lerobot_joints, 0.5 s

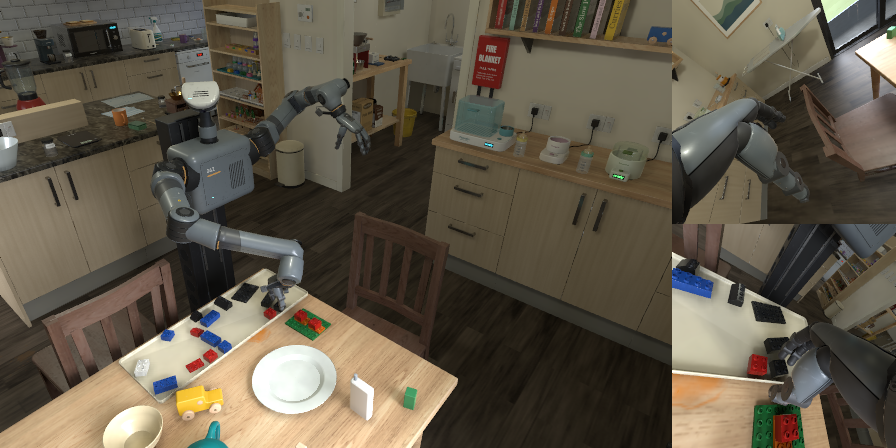R joints 76 45 -84 73 124 -90 -118, 543 -155 71, 1 0 -100, -91 41 -1, 43, tips 16 17 123, 26 77 125, 6 76 125, -13 40 67. L joints 97 126 -70 116 -81 78 -151, 433 378 432, 1 0 -100, -97 -26 -1, 96, tips 17 13 122, 29 -106 123, 6 -107 125, -18 -107 121. Torso joints 610. Base. Camera 1450 -943 1106, -54 66 -52, 77 64 0
{"right_j1.pos": 76.1, "right_j2.pos": 44.7, "right_j3.pos": -83.6, "right_j4.pos": 72.7, "right_j5.pos": 124.1, "right_j6.pos": -90.1, "right_j7.pos": -117.8, "right_grip.pos": 45, "right_thumb_x.pos": 16.3, "right_thumb_y.pos": 16.9, "right_thumb_z.pos": 123.3, "right_index_x.pos": 26.2, "right_index_y.pos": 76.6, "right_index_z.pos": 124.9, "right_middle_x.pos": 5.6, "right_middle_y.pos": 76.2, "right_middle_z.pos": 124.6, "right_ring_x.pos": -13.1, "right_ring_y.pos": 40.3, "right_ring_z.pos": 66.7, "left_j1.pos": 96.8, "left_j2.pos": 125.6, "left_j3.pos": -70.4, "left_j4.pos": 115.5, "left_j5.pos": -80.6, "left_j6.pos": 77.8, "left_j7.pos": -150.7, "left_grip.pos": 100, "left_thumb_x.pos": 16.9, "left_thumb_y.pos": 12.6, "left_thumb_z.pos": 122.0, "left_index_x.pos": 29.1, "left_index_y.pos": -106.0, "left_index_z.pos": 123.5, "left_middle_x.pos": 5.6, "left_middle_y.pos": -106.9, "left_middle_z.pos": 124.6, "left_ring_x.pos": -18.0, "left_ring_y.pos": -107.0, "left_ring_z.pos": 121.0, "t1.pos": 610.0, "forward.pos": 0.0, "left.pos": 0.0, "turn_left.pos": 0.0}

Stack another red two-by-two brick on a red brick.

{"right_j1.pos": 75.9, "right_j2.pos": 45.2, "right_j3.pos": -85.0, "right_j4.pos": 80.2, "right_j5.pos": 117.3, "right_j6.pos": -97.1, "right_j7.pos": -131.9, "right_grip.pos": 45, "right_thumb_x.pos": 16.4, "right_thumb_y.pos": 17.0, "right_thumb_z.pos": 123.3, "right_index_x.pos": 26.7, "right_index_y.pos": 76.6, "right_index_z.pos": 124.9, "right_middle_x.pos": 5.6, "right_middle_y.pos": 76.3, "right_middle_z.pos": 124.5, "right_ring_x.pos": -13.2, "right_ring_y.pos": 40.4, "right_ring_z.pos": 66.3, "left_j1.pos": 96.8, "left_j2.pos": 125.6, "left_j3.pos": -70.4, "left_j4.pos": 115.6, "left_j5.pos": -80.6, "left_j6.pos": 77.8, "left_j7.pos": -150.7, "left_grip.pos": 100, "left_thumb_x.pos": 16.8, "left_thumb_y.pos": 12.6, "left_thumb_z.pos": 122.0, "left_index_x.pos": 29.1, "left_index_y.pos": -106.0, "left_index_z.pos": 123.5, "left_middle_x.pos": 5.6, "left_middle_y.pos": -106.9, "left_middle_z.pos": 124.6, "left_ring_x.pos": -18.0, "left_ring_y.pos": -107.0, "left_ring_z.pos": 121.0, "t1.pos": 609.8, "forward.pos": 0.0, "left.pos": 0.0, "turn_left.pos": 0.0}
